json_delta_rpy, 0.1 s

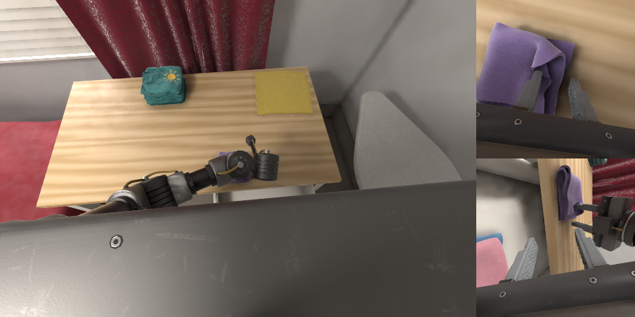R 213 -83 906, 88 22 -41, 39 13 91, 53. L 404 -66 885, 42 17 -89, 4 -98 -17, 39. Base. Camera 109 -5 1616, 40 -4 -91, -9 -100 0

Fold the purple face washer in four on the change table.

{"left": {"position": {"x": 0.4, "y": -2.3, "z": 0.8}, "rotation": {"roll": -1.4, "pitch": 0.1, "yaw": -0.3}, "grip": 0.43}}
